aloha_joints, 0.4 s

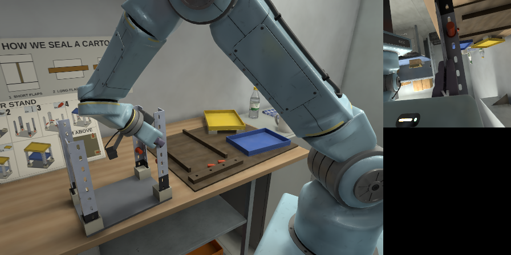R joints -37 37 -23 103 -49 86 113, 491 48 202, -24 -67 -70, 94 -34 0, 2. Torso joints 579. Base. Camera 90 480 480, 52 -77 -38, -83 -56 -1
[-0.639, 0.646, -0.404, 1.795, -0.849, 1.495, 1.971, 0.03, 0.579, 0.000, 0.000, 0.000]

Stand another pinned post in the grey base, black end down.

[-0.626, 0.680, -0.393, 1.818, -0.817, 1.423, 2.019, 0.00, 0.578, 0.000, 0.000, 0.000]
